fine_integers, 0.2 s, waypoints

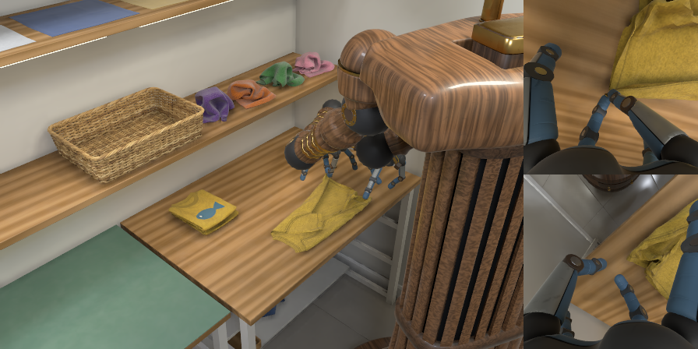R 553 -132 81, 0 0 -100, 85 52 0, 28, tips 0 -24 179, 146 0 158, 0 24 179, -146 0 157. L 740 16 48, -1 0 -100, -100 2 1, 0, tips 0 6 182, 116 0 177, 1 -12 182, -115 0 177. Base. Camera -841 788 1196, 80 -24 -55, -31 -95 -3
55289,-13247,8114,-15339,-27411,23,2826,0,-2360,17889,14568,2,15755,-28,2426,17880,-14561,2,15742,74008,1611,4793,22033,-22369,-129,0,0,589,18160,11618,4,17652,143,-1215,18237,-11508,2,17706,0,0,0

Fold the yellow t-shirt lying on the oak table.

55345,-12634,7853,-16049,-26996,44,2807,0,-2339,17900,14527,2,15784,-8,2447,17863,-14547,2,15773,74927,1521,4390,22725,-21702,-8,0,0,-3156,15399,11615,4,17641,4,3943,13841,-11512,2,17701,-2,-29,-2
